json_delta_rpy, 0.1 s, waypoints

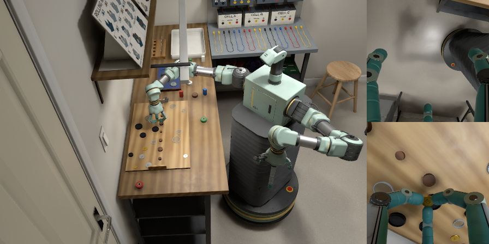R 493 -470 53, 0 1 -100, 47 88 0, 16, tips 0 -16 132, 14 8 133, -14 8 133. L 404 304 213, 0 0 -100, 0 -100 0, 142, tips 0 82 147, 71 -41 147, -71 -41 147. Base. Camera 1246 760 1451, -43 -56 -71, -75 66 -6

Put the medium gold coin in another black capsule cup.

{"right": {"position": {"x": -39.8, "y": -84.6, "z": 0.2}, "rotation": {"roll": -0.2, "pitch": 0.1, "yaw": -0.1}, "grip": 0.01, "thumb": {"thumb_x": 0.0, "thumb_y": 3.0, "thumb_z": -1.8}, "index": {"index_x": -4.8, "index_y": -2.7, "index_z": -3.2}, "middle": {"middle_x": 5.0, "middle_y": -2.5, "middle_z": -3.1}}, "left": {"position": {"x": -0.1, "y": -0.1, "z": 0.1}, "rotation": {"roll": 0.1, "pitch": 0.0, "yaw": 0.0}}, "base": {"forward": 0.0, "left": 0.4, "turn_left": 0.1}}
